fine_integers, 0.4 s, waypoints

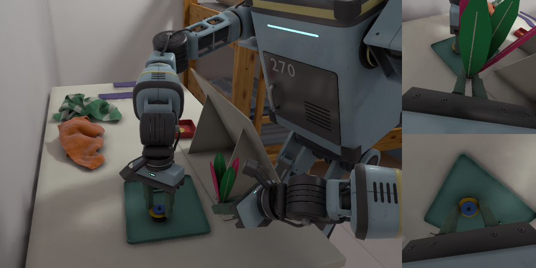R 536 24 37, 0 0 -100, 50 -87 0, 45. L 442 143 85, 28 -80 -53, -94 -34 1, 13. Base. Camera 807 608 549, -49 -75 -44, -85 53 4
53585,2421,3673,30305,8125,29,4476,44239,14283,8493,19140,-13439,10628,1337,0,0,0

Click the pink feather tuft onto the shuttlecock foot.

53600,2418,2647,30313,8130,41,4021,44251,14304,8492,19138,-13440,10631,6,-19,23,0
